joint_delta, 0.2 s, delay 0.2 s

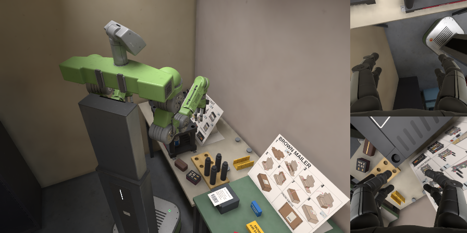R joints 7 -25 84 56 64 -153 51, 460 -245 1014, 0 0 -100, 99 12 0, 71, tips 19 -43 147, 18 43 146, -18 43 146, -18 -43 146. L joints 15 -33 83 65 117 152 138, 420 286 1001, 0 0 -100, -81 -59 0, 126, tips 19 72 147, 18 -72 147, -18 -72 147, -18 72 147. Torso joints 795. Base. Camera -770 -621 2022, 71 33 -62, 39 -92 -3

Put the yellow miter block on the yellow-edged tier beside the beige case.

R497500501499499500503501t500500500i500500500m500500500r500500500 L503503498497502499498500t499499500i500500500m500500500r500500500 B492484524
